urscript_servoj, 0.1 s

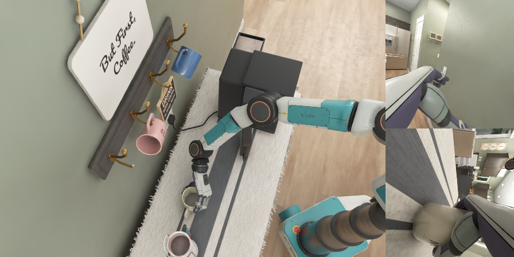R joints 61 49 -116 48 19 53 -18, 551 -348 58, 77 22 -60, -28 96 -1, 71, tips 16 -2 122, 20 88 123, 3 80 124, -12 85 119, -28 88 105. L joints 64 23 -40 130 21 -96 103, 513 -2 590, 52 -67 -53, -85 -47 -23, 93, tips 15 10 122, 21 -103 119, 4 -105 123, -13 -106 119, -28 -101 98. Torso joints 543. Camera 598 -84 1292, -13 -41 -90, -91 42 -5
servoj([1.0571, 0.8524, -2.0302, 0.8337, 0.3239, 0.9199, -0.3057]) # right
rq_move(62) # right
set_thumb([0.016, -0.002, 0.122]) # right
set_index([0.020, 0.088, 0.123]) # right
set_middle([0.003, 0.080, 0.124]) # right
set_ring([-0.012, 0.085, 0.119]) # right
set_little([-0.028, 0.088, 0.105]) # right
servoj([1.1125, 0.3976, -0.6926, 2.2765, 0.3656, -1.6836, 1.7989]) # left
rq_move(0) # left
set_thumb([0.015, 0.010, 0.122]) # left
set_index([0.021, -0.103, 0.119]) # left
set_middle([0.004, -0.105, 0.123]) # left
set_ring([-0.013, -0.106, 0.119]) # left
set_little([-0.028, -0.101, 0.098]) # left
set_torso([0.543])

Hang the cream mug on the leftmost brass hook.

servoj([1.1018, 0.9000, -2.0359, 0.9206, 0.3030, 0.8850, -0.2931]) # right
rq_move(103) # right
set_thumb([0.017, 0.039, 0.118]) # right
set_index([0.020, 0.064, 0.122]) # right
set_middle([0.004, 0.055, 0.116]) # right
set_ring([-0.012, 0.079, 0.119]) # right
set_little([-0.027, 0.079, 0.107]) # right
servoj([1.1129, 0.3983, -0.6916, 2.2813, 0.3661, -1.6874, 1.8000]) # left
